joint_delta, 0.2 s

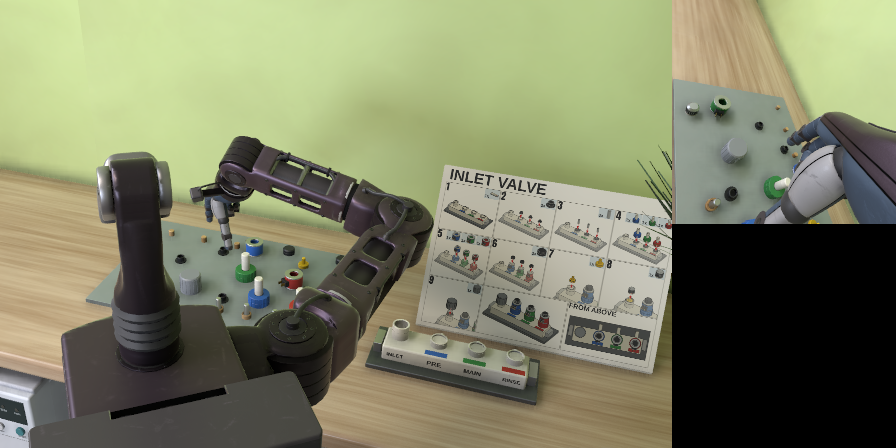R joints 93 54 -79 106 68 -76 48, 546 -189 180, 0 0 -100, 99 10 0, 61, tips 13 -11 103, 13 89 104, 5 37 63, -8 34 56, -18 33 50. Torso joints 684. Base. Camera -581 62 877, 79 -33 -51, -36 -93 5

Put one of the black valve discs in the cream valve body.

R503497509495506491494499t500500500i501500500m500500500r500500500l500500500 T478 B500500500
